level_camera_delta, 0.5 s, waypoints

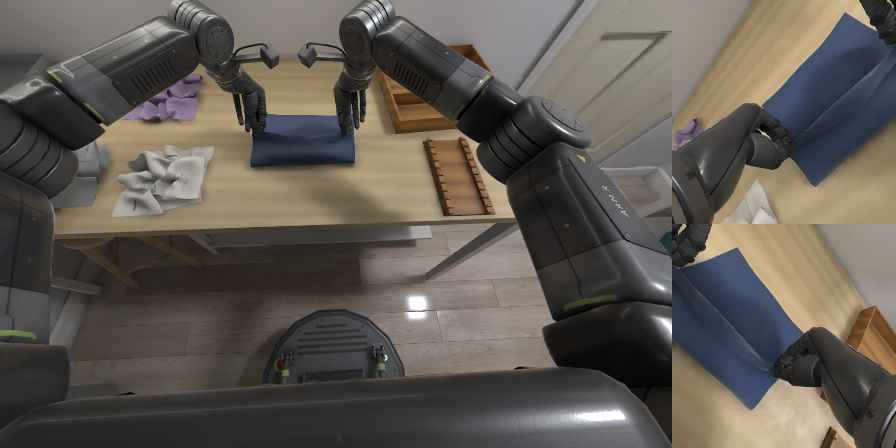R 30 421 476, 9 94 -34, -24 35 91, 0, tips 16 40 126, 22 53 126, 4 51 127, -13 47 121, -28 49 109. L -190 421 465, -5 94 -34, -15 -35 -93, 0, tips 15 -41 123, 21 -55 125, 4 -54 125, -13 -50 122, -27 -52 109. Base. Head -3 54. Camera 474, 1 90 44, 100 -1 0

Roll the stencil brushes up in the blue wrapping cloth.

R499519502493500498500t500518494i498489496m501494497r500501501l500500500 L500520503493500501500t500495499i500504499m500501499r500500500l500500500 B500500500
